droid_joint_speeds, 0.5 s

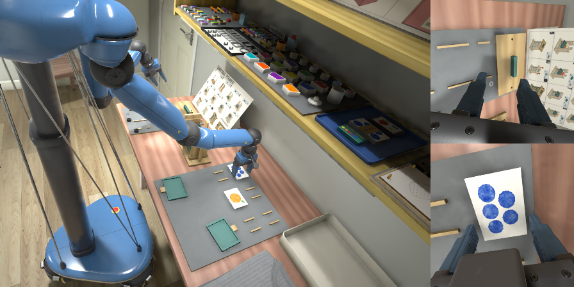R joints 3 36 48 0 -83 -93, 633 -240 36, 0 0 -100, 100 0 0, 78. L joints 36 -6 132 19 -99 -132, 421 380 209, 53 0 -85, 82 -23 51, 46. Torso joints 741. Base. Camera -29 -920 954, 44 63 -64, 88 -44 17

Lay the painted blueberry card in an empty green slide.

[0.00, 0.03, -0.10, 0.00, 0.07, 0.00, 0.20, 0.00, 0.00, -0.01, 0.00, 0.00, 0.00, 0.51, 0.000, 0.000, 0.000, 0.000]
